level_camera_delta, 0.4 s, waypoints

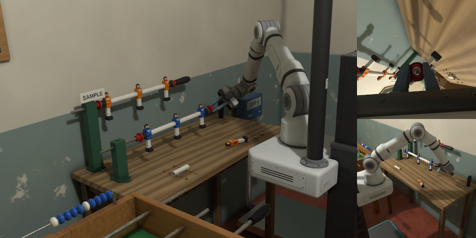R 140 551 1893, -85 40 -35, 53 71 -47, 23. Base. Camera 692, -2 30 95, 100 5 0

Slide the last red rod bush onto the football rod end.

R475500471500500500494 B500500500
